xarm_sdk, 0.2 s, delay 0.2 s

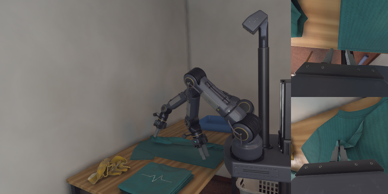R 705 -270 835, 39 24 -89, -23 -91 -34, 5. L 284 28 831, -33 8 -94, -24 -97 0, 40. Base. Camera 88 1336 1404, 38 -91 -15, -92 -38 -8
right.set_servo_cartesian([704.8, -270.1, 835.2, -158.9, -17.1, -20.9])
right.set_gripper_position(41)
left.set_servo_cartesian([283.7, 27.7, 830.8, -180.0, 20.1, -14.2])
left.set_gripper_position(309)
base.move(0.0, 0.0, 0.0)

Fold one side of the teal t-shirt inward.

right.set_servo_cartesian([705.8, -268.2, 832.4, -162.9, -17.1, -19.7])
right.set_gripper_position(55)
left.set_servo_cartesian([283.6, 27.5, 830.8, -180.0, 20.1, -14.2])
base.move(0.0, -0.2, 0.0)
